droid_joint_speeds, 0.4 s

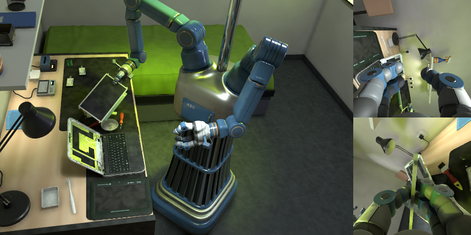R joints 84 48 5 126 -83 -72 139, 301 -429 232, 97 10 -22, -15 -45 -88, 0, tips 0 -9 114, 15 12 116, -15 12 117. L joints 7 41 -14 120 110 63 9, 537 114 370, 66 -73 -20, 12 -16 98, 30, tips 0 27 116, 15 -26 117, -16 -25 117. Torso joints 306. Camera 1386 570 1324, -65 -37 -67, -56 82 9

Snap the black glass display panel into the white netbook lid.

[-0.39, -0.17, 0.11, -0.32, -0.31, 0.21, 0.30, 1.00, 0.000, 0.002, -0.003, 0.000, 0.000, 0.000, 0.000, 0.000, 0.000, 0.00, 0.00, 0.00, 0.00, 0.00, 0.00, 0.00, 0.74, 0.000, 0.000, 0.000, 0.000, 0.000, 0.000, 0.000, 0.000, 0.000, 0.000]
